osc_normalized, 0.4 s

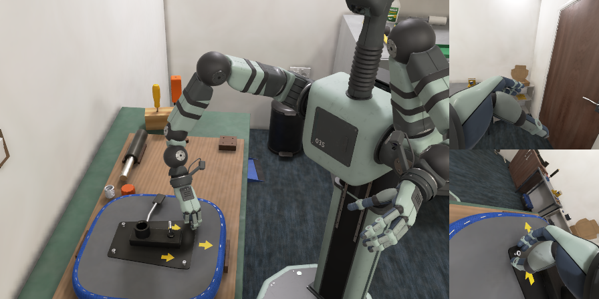R 470 -187 86, 3 -2 -100, 18 98 -2, 23, tips 13 21 105, 20 57 105, 6 57 105, -8 33 54. L 434 310 469, 75 -47 -47, -61 -76 -23, 81, tips 13 10 103, 18 -89 104, 3 -89 105, -11 -90 102. Base. Camera 944 594 992, -49 -65 -58, -81 59 2

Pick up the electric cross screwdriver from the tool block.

[-0.015, -0.016, 0.171, 0.001, 0.001, -0.028, 0.46, -0.001, 0.008, 0.004, 0.000, 0.000, 0.000, 0.000, 0.000, 0.000, 0.000, 0.000, 0.000, 0.000, 0.000, 0.000, 0.000, 0.000, 0.000, -1.00, 0.000, 0.000, 0.000, 0.000, 0.000, 0.000, 0.000, 0.000, 0.000, 0.000, 0.000, 0.000, 0.000, 0.000, 0.000]
